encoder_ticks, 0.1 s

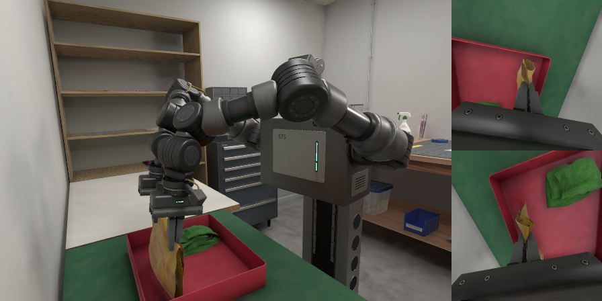R joints 120 10 -123 88 -63 23 89, 599 -132 158, 13 -3 -99, -97 22 -13, 5. L joints 118 -6 -128 69 -57 33 65, 632 26 158, 13 -3 -99, 96 -23 14, 2. Torso joints 646. Base. Camera 867 523 461, -61 -77 -17, -78 63 -3
3416,2160,644,3045,1327,2311,3064,5,3392,1982,594,2831,1400,2424,2786,2,646,0,0,2048

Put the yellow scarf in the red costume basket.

3382,2176,665,3122,1332,2267,3124,7,3369,2018,625,2932,1397,2361,2834,1,646,0,0,2048
